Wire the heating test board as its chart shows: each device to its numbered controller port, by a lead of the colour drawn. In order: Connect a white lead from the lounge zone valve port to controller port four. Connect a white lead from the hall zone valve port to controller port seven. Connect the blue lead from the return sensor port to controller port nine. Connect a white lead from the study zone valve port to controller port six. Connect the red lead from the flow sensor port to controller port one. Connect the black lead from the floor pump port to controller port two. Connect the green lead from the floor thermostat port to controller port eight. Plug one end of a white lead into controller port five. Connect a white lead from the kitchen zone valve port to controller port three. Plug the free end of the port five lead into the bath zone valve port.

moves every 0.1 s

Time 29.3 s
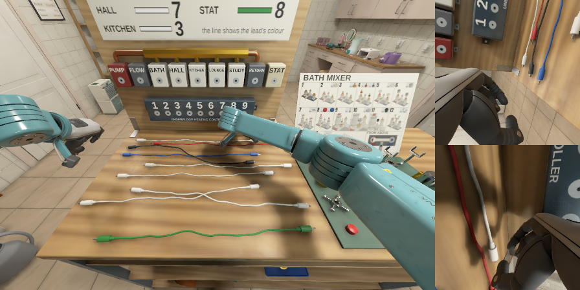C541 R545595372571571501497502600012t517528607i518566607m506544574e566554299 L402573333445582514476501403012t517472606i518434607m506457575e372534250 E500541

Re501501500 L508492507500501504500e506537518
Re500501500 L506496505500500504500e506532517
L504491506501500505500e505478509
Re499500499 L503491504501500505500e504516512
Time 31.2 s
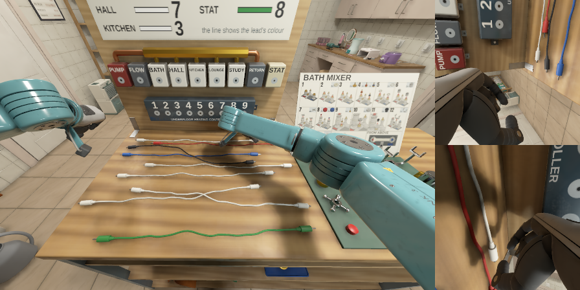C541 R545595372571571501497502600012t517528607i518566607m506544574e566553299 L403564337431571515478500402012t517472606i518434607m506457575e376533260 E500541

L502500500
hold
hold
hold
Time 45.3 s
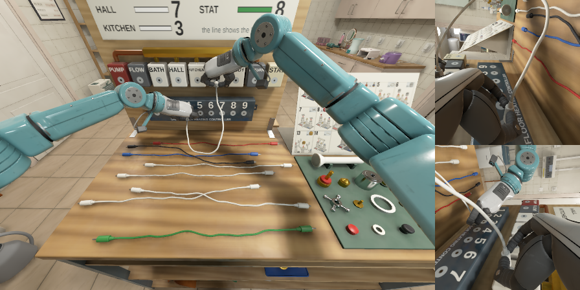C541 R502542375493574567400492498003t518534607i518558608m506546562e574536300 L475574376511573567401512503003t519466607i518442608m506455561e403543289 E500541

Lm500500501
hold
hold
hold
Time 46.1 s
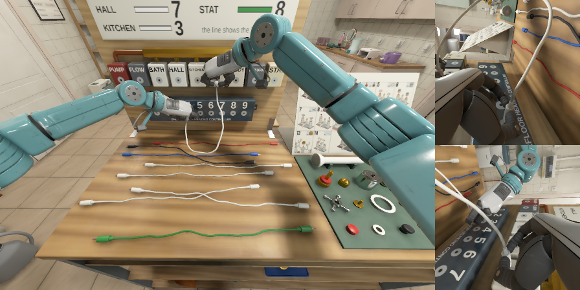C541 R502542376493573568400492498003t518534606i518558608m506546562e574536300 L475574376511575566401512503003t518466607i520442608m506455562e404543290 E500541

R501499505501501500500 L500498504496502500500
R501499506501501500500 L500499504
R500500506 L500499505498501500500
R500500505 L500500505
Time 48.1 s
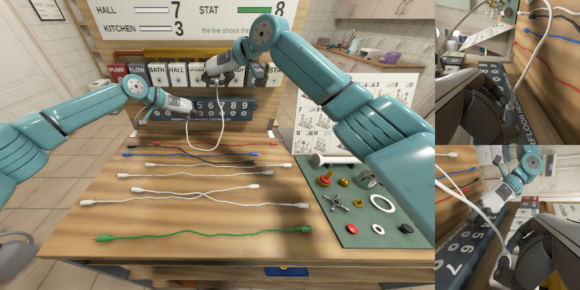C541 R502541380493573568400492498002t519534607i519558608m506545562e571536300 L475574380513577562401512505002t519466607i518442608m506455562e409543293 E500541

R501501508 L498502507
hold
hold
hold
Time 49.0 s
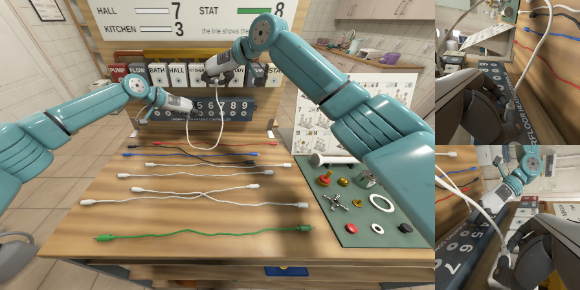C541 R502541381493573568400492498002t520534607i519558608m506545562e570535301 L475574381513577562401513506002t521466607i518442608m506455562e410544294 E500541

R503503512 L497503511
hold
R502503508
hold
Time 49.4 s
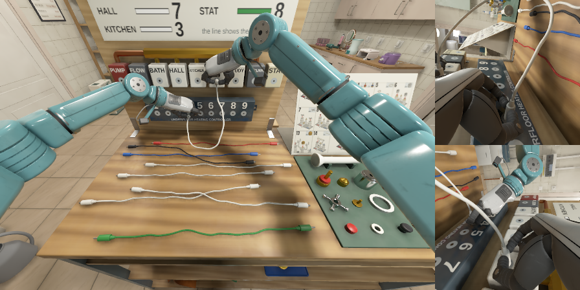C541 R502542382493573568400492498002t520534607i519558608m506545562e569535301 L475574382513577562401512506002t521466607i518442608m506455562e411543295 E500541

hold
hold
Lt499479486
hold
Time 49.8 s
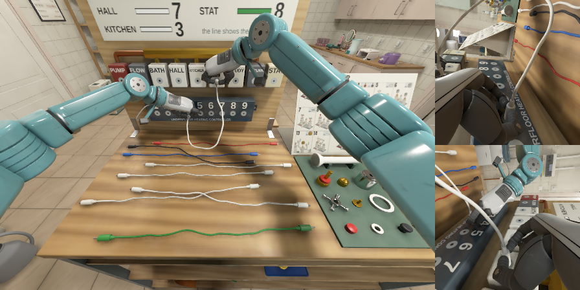C541 R502542382493573568400492498002t520534607i519558608m506545562e569535301 L475574382513577562401512506002t521466607i518442608m506455562e411543295 E500541

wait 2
Rt500518489i503484490 Lt499482489i504516490
Rt500507497i501493497 Lt499493497i501507497
Rt500499500i501500500 Lt500501500i500500501
R502503507i500501500 Li500499500
Rt499497500i500502500 Lt500503500i500498500
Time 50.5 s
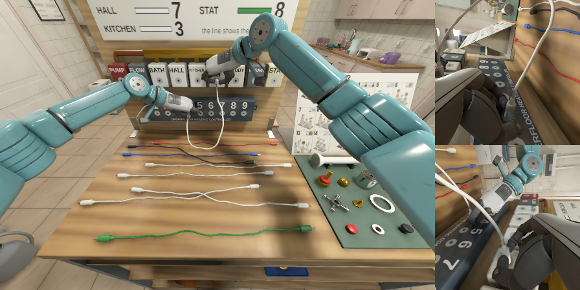C541 R502542383493572569400492498004t520533606i519559608m506545562e569535300 L475574383513577563401513505003t521466606i518441609m506455562e412543294 E500541

Lt500503500i500498499
Ri500501500
Rt500500501 Lt500501500
Rt500501500
R500500499 L500500499
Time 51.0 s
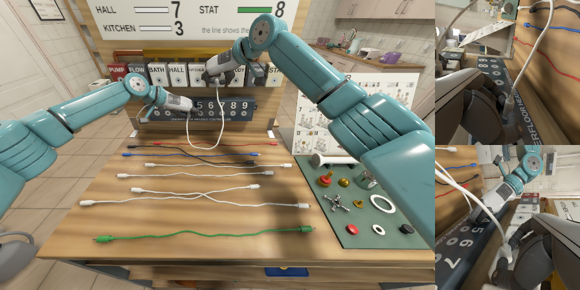C541 R503542383493573568400492499007t520531607i519561608m506545562e569535300 L474574383513577562401512505007t521469606i518438608m506455562e412543294 E500541

Li500501500
R499499498 L501499498
R499499497i500499499 L501499497
R499499497
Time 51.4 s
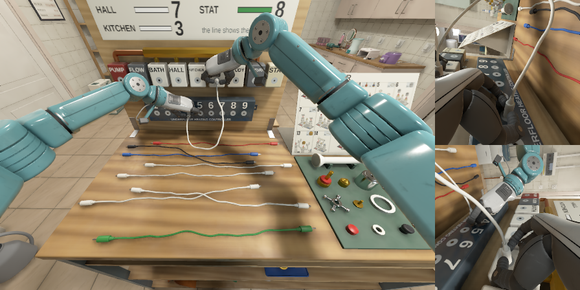C541 R502542382493573568400492499006t520532606i519561608m506545562e569535300 L475574382513577562401512505007t521469606i518439608m506455562e411543294 E500541

R499500497t499500500i499501500m500499504 L501499498
R499498497m500499505 L501498497500501500500
R499496496m500499507 L501496496i500499500m500500501
R500493493t499500500 L501492493t498499500m500501505
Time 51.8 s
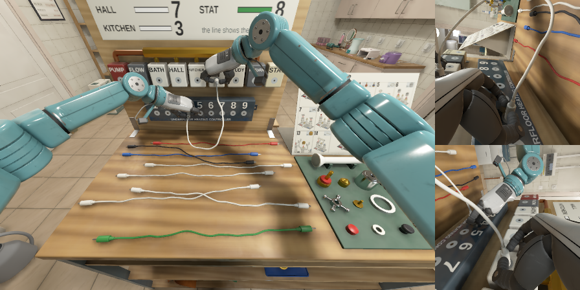C541 R502541381493573568400492499006t519532607i518562608m506544567e570535300 L475573381513577562401512506007t521469606i518439608m506455563e410542293 E500541

R501491489t499498500i500502500 L500489490t498501500i500497500m500502507
R506489480500503500500t499496500i500504500m500500502e521496497 L498482483500499500500t497503500i499496500m500502507
R510490470500506500500m500500502e530497495 L497476475500497499500m500500506
R515491459500508500500m500500503e537498492 L495470467500496500500m500500505
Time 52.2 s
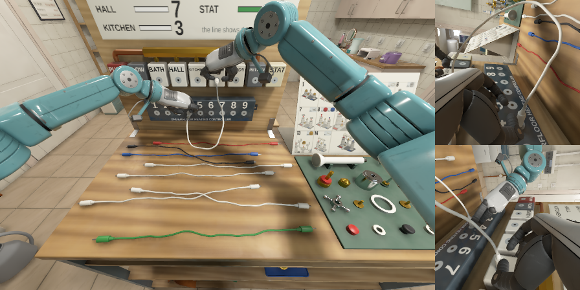C541 R504537373496572569400492503010t518529606i518565608m506543571e578533299 L474566374512577563401513504010t518471606i517435608m506457571e404538290 E500541

R517492452500510500500t499499500m500500503 L494466461500496500500
R519494449499511500500 L494465459499496500500
R519495450499512500500 L493467459499495500500
R519500455499512499500 L492475460499491501500e479477476
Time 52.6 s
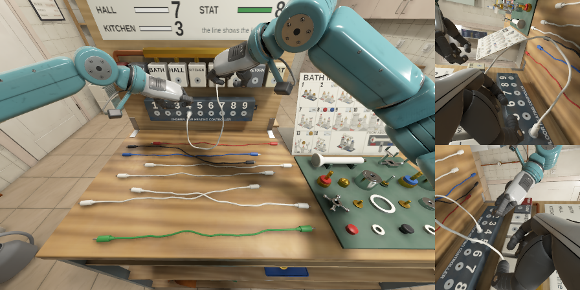C541 R512534352507572569402492518012t517528606i518566608m506543574e592533295 L472552358508577563401512497011t518472606i517434608m506457574e393529281 E500541

R517506459499512498500 L490484461499488502500
R515513465499513498500 L489492461499485503500
R514517469498514497500 L487498462498483504500
R513519470498514497500 L486501463498481504500
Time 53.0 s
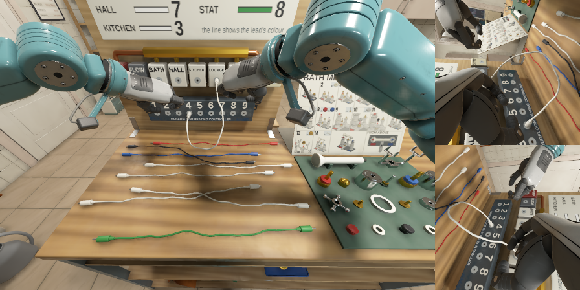C541 R519538337521572566407495536012t517528606i518566608m506543574e598532292 L466548341491577563403508477011t518472606i517434608m506457574e385522271 E500541

R513519470498513497500 L486502463498480504500
R512519471498513497500 L487502464498481504500
R512517473498512497500 L488501466498483503500e500488493
R509514479498509498500 L490501474498486503500e501487495
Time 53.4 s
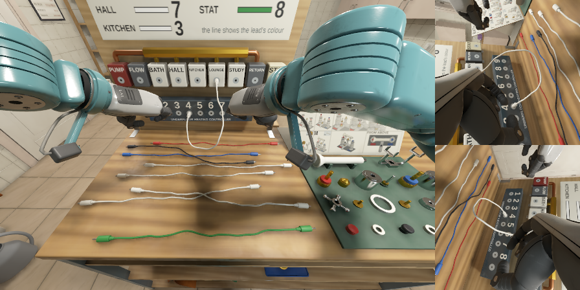C541 R525546325535573559415499552012t517528606i518566608m506543574e597531292 L460549326471577556412503452011t518472606i517434608m506457574e383519267 E500541

R506509486499506499500 L493501482498490502500
R503505494499504499500 L497501492
L499500498
hold
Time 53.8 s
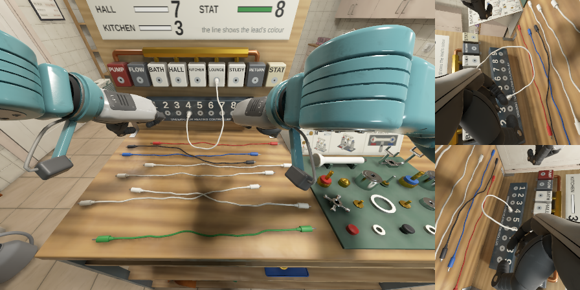C541 R527549321540573556418500558012t517528606i518566608m506543574e597531292 L458549321465578552417500444011t518472606i517434608m506457574e384516266 E500541

hold
hold
hold
R504505501500503500500e503498498 L499505500500497501500
R509511502500506500500e505502498 L497511501501493501500
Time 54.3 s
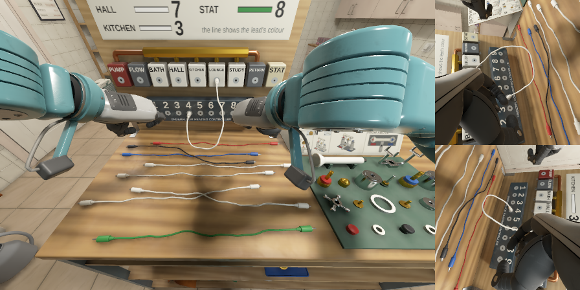C541 R527549321540573556418501558012t517528606i518566608m506543574e597531292 L458549321465578552417500444011t518472606i517434608m506457574e384516266 E500541

R517519505501512500500e507506498 L494519503501488501500
R524527507501516500500e509501495 L491526504501484501500
R527530509501519500500e510495494 L489529505501481502500
R528530509501520500500e509496495 L489530504501480502500
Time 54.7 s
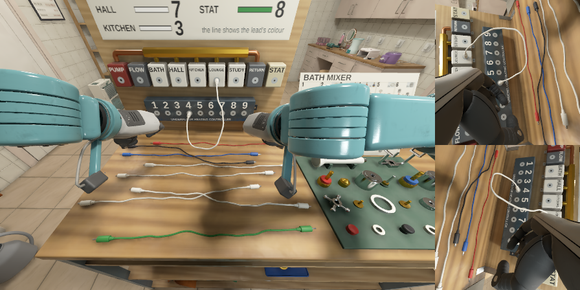C541 R535558323550572548430500572012t517528606i518566608m506543574e600531290 L454558322455577545429500430011t518472606i517434608m506457574e388517272 E500541

R529531510501520500500e506499496 L488531504501480503500
R529531511501520500500e505505498 L488532505501480503500
R531530513500520500500e505511498 L488532504501480502500
R532529517500520500500e505515498 L487532504500480502500
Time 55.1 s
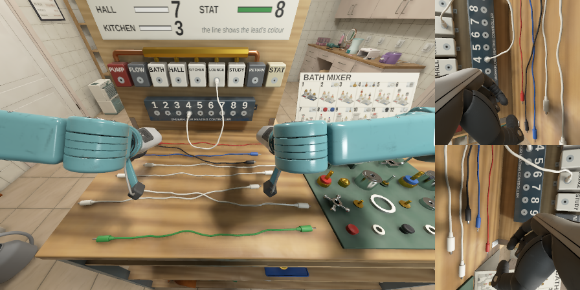C541 R550572327563572530457499590012t517528606i518566608m506543574e603533289 L448572324439574529456499410011t518472606i517434608m506457574e395521280 E500541

R533527519501520499500e505515498 L487531503500480503500
R532528519501519499500e504516498 L487532504500480503500
R529527518501518500500e502515499 L488530508500482502500
R525525515501517500500 L489526513500484502500
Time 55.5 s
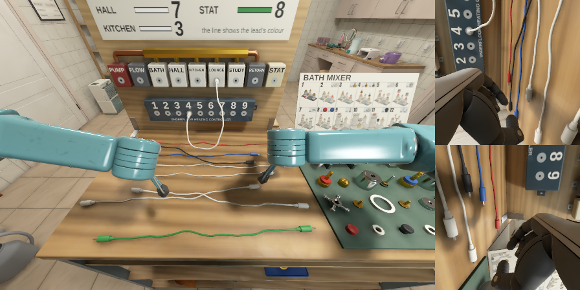C541 R563584334569571512484498599012t517528606i518566608m506543574e604540289 L442585325431572510482498402011t518472606i517434608m506457574e401528287 E500541

R517522510501513499500 L493520522500487502500
R508519505501509499500 L497514529500490501500
R502513502500506500500 L500509527500494500500
R500508500500503500500 L500505519500497500500
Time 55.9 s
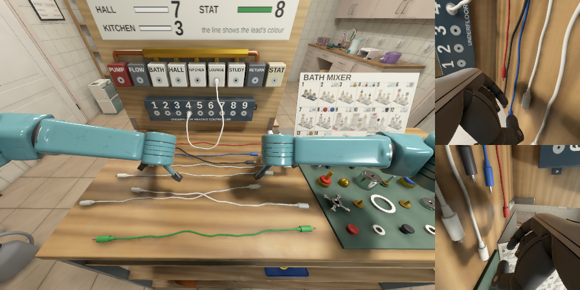C541 R568591337571571502500498600012t517528606i518566608m506543574e602544290 L440592335429571499498497400011t518472606i517434608m506457574e407533291 E500541

R500504500500501500500 L500502510500499500500
hold
hold
hold
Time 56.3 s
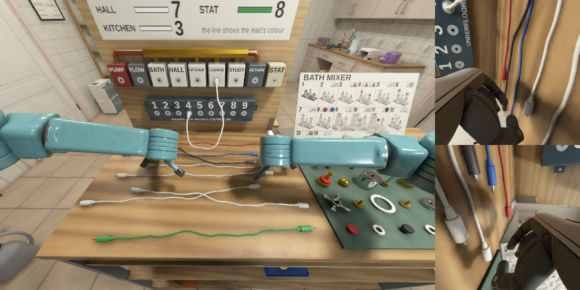C541 R568593337571571501501498600012t517528606i518566608m506543574e602545290 L440592338429571498499497400011t518472606i517434608m506457574e408533292 E500541

R499505500 L501505500
R498511500 L501512499
R497517500501500500500 L501518499
R497519500 L501520499
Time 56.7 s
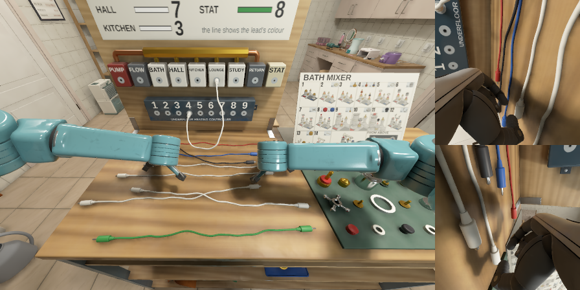C541 R567597337571570502501497600012t517528606i518566608m506543574e601547290 L441598337429571498499497400011t518472606i517434608m506457574e409536292 E500541

R499517500 L501517499
R500512500t501503500i500497500 L500512499t500497500i501503500
R500507500t500505500i500495500 L500507500t500495500i501505500
Ri500495500 Li501505500e500499500
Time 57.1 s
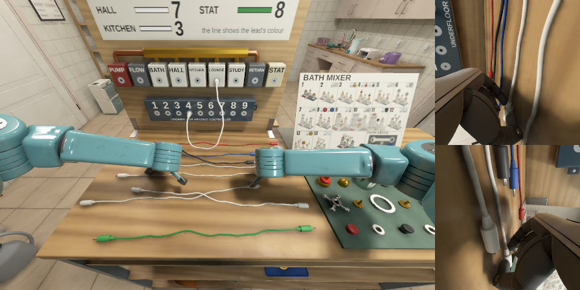C541 R567602337571570502501496600008t516531606i518563608m506543574e600550290 L441601338429571499499498400007t518469606i518436608m506457574e410539293 E500541

R500503500i500495500 L500504499i501505500
Ri500495500 Li501506500
Rt501502500 Lt500499500
Rt501502500i501495500 Lt500498500i501505500
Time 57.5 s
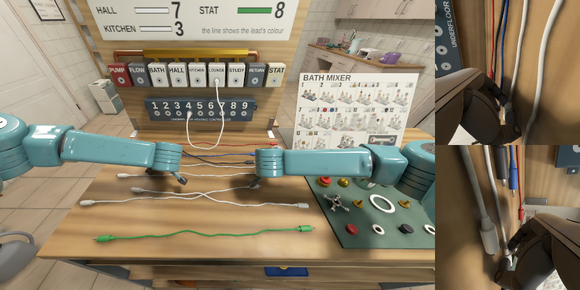C541 R567602337571571502501496600004t516533606i518560608m506543574e600550290 L441602338429571499499498400003t518467607i518439608m506457574e410538293 E500541

Rt501503500i501495500 Lt500501500i500501500
R500502499t501500500i500498499 L500502498t500499498i500504498m500500499
R501497499t501503498i501495497m500500498e501494501 L500498498t501496497i501507497m500500497
R501491499t502506496i502492495m500500497 L499491499t501493496i502509496
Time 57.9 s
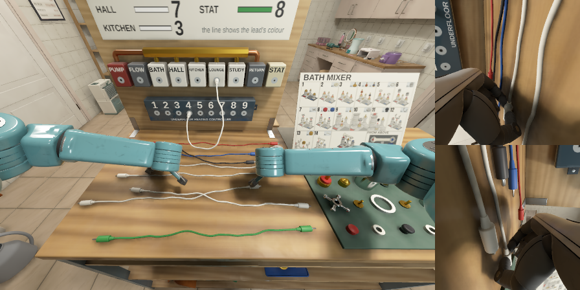C541 R567600337571571502501497600002t517534606i518559608m506543573e600549290 L441601337429571498499497400002t518466606i518442608m506457572e410538293 E500541

R500485500i501493497m500500497 L499485500t501495497i501506497m500500497
R500484500t501504498i501495498m500500497 L500484500t500495498i501504498m500500497
R500491500t500503499i500496499m500500497 L500490500t500496499i500503499m500500497
R500497500m500500497 Lm500500497
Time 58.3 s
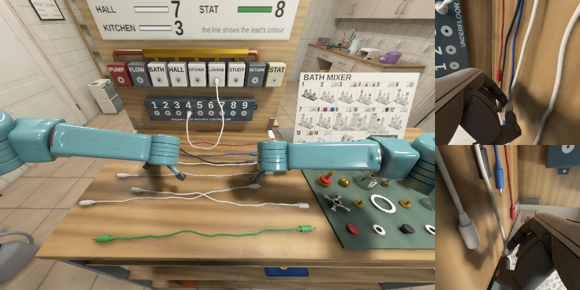C541 R567596337571571502501497600002t518533606i518558608m506543569e601546290 L441596337429571499499497400002t518466606i518441608m506457568e409535292 E500541

Rm500500497 Lt500497499m500500497
Rm500500497 Li501504498m500500497
hold
R500499495t500506497i501494497m500501498 L500500495t500494498i501506497m500499498
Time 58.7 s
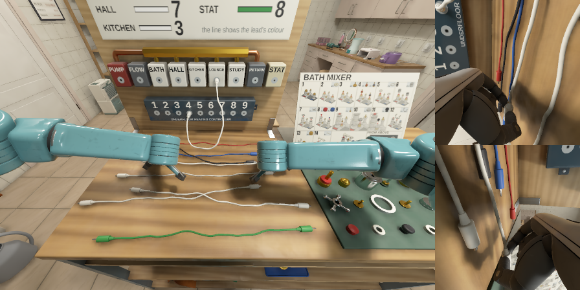C541 R567596337571570502501497600002t518534606i518558608m506543566e601546290 L441596337429571498499497400002t518466606i518441608m506457565e409535292 E500541

R500499485t500510495i502491495m500501498e504497498 L500500486t501491496i502509495e498497498
R500499471e505491497 L500498472e495495497
R498498457t501511495i502490494m500501498e502478500 L501496459501501500500t501490495i502510494m500499499e497486497
R495495456500497500500i502489494e497470502 L502491458501504500500e499475497
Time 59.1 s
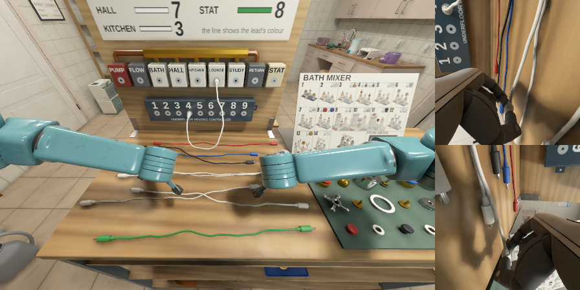C541 R566595323571571503500496600003t517534606i518558608m506545564e602543290 L441595324429571500497498400002t518466606i519442608m506455564e407533291 E500541

R489490468500492500500t501514493i502487492e495473503 L504482469500508500500t501488494i502512493e497475495
R481485484500487501500t502516492i503485491e492475504 L508472485500512500500t501486493i502514492m500500499e491480491
R475482497500483501500t502515492e488469503 L510465497500516499500t502484491i502516490e487480487
R472480503500481500500t502512494i498488492m500500499e487463501 L512461504501519499500t502485492e485476485
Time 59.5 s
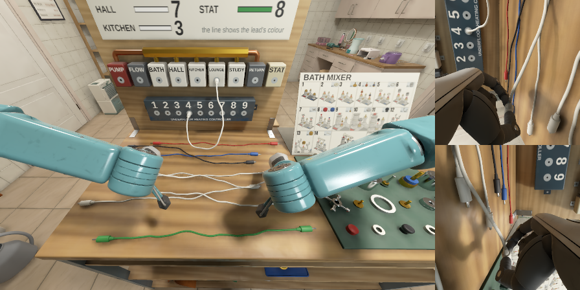C541 R558589318568571518479495598002t516534606i519558609m506545563e599531291 L444583319431571515478499402002t517465606i520442608m506455563e404523288 E500541

R471480505500481500500t503510495i501489493e490469500 L512459505501520499500t502489495i499512493m500499499
R471480505501480501500e496477497 L512459506501520499500i502511493
R472480506501480502500 L512459507501520499500
R472480506501480502500 L513459507501520499500t502486492i503513492m500501500
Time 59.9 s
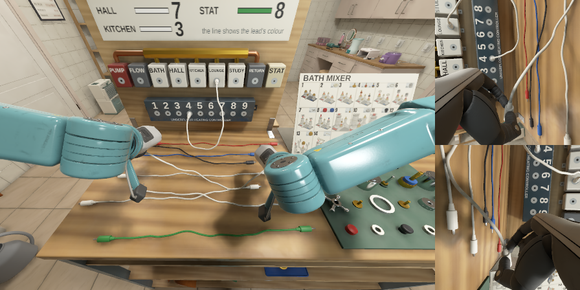C541 R546581322559571537453494588003t517534607i519558609m506545562e596520290 L450566323440572535451501413003t518466607i518442608m506454562e397515280 E500541

R472484505500480501500t501512493i502489493 L512465507501520499500t502484491i503515491
R472487507500480501500t501511494i502490494 L511469511501520498500t502482489i504517489
R472491507501480502500 L511475515501520498500t502480488i504518488
R472494507501480502500t502513493i502488492m500500501 L511479517500520498500t502478486i504520486
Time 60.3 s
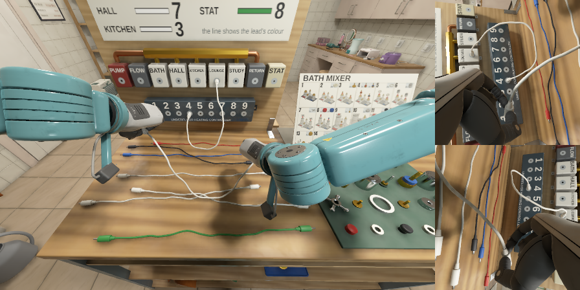C541 R533576325545572553430492571002t517534606i520558609m506545562e598518289 L455554328454572551428503431002t518466607i518442608m506455562e390513272 E500541

R472496507500480502500t502515492i501486491 L511481519500520499500
R472496507500480502500t503516491i500484489 L511481520501520499500i504520486
R472496507500480502500t504517491i497483489 L512481519501520498500
R473496508500480501500t505519489i501480486 L512482519500520498500e497500496
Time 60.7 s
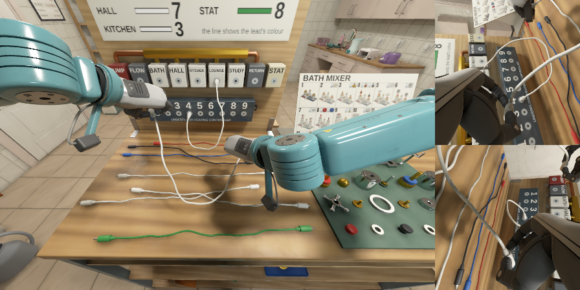C541 R521574328527573563413491548002t516535606i518558609m506545563e599518288 L461546337471573562411505454002t518466607i519442609m506455562e386515269 E500541

R474496510500480501500t505520487i504479484 L511483520500520498500
R479497520500481502500 L510486525500519498500
R487499534500482502500 L508492531500518498500
R495503547499484502500e504500498 L506498536500516499500
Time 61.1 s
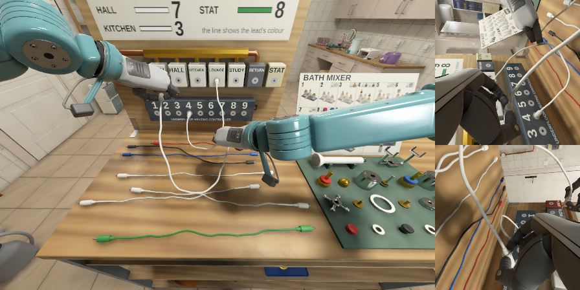C541 R512573339509573568403490523002t517535606i519558609m506545563e600519288 L466541348491574567403507479002t518466607i519442609m506455562e388515271 E500541

R498505554499485501500t504522486i504478484 L505502539501515499500
R497504555499486501500 L505503538501514499500
R494504551499487501500e464473507 L504504536500513499500
R492503548500489502500 L503503534500511500500
